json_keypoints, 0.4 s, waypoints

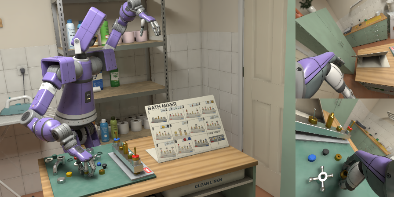R 426 -452 30, 0 0 -100, 99 14 0, 34, tips 15 22 124, 24 71 125, 7 71 125, -10 40 66. L 348 279 616, 0 0 -100, -100 0 0, 96, tips 15 12 123, 21 -106 124, 4 -106 125, -13 -107 122. Base. Camera 1443 -1408 704, -54 80 -24, 84 54 -7
{"right": {"points": [426.6, -451.2, 149.5, 399.6, -455.4, 29.6, 453.0, -448.0, 29.4], "thumb": [14.9, 22.1, 124.0], "index": [23.6, 71.0, 125.5], "middle": [6.6, 71.0, 125.2], "ring": [-9.9, 40.4, 66.1]}, "left": {"points": [348.5, 279.3, 736.1, 290.4, 279.2, 616.1, 406.4, 279.2, 616.1], "thumb": [15.0, 12.0, 123.1], "index": [21.1, -105.7, 124.2], "middle": [4.0, -106.2, 125.3], "ring": [-12.6, -106.9, 121.5]}, "base": [0.0, 0.0, 0.000]}

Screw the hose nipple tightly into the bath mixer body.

{"right": {"points": [426.4, -452.5, 149.6, 405.8, -454.9, 29.6, 446.3, -448.9, 29.6], "thumb": [14.9, 27.6, 124.0], "index": [23.6, 62.5, 125.5], "middle": [6.6, 62.7, 125.2], "ring": [-9.9, 40.4, 65.4]}, "left": {"points": [348.4, 279.1, 736.1, 290.4, 279.1, 616.1, 406.4, 279.2, 616.1]}, "base": [-0.7, -0.3, 0.000]}
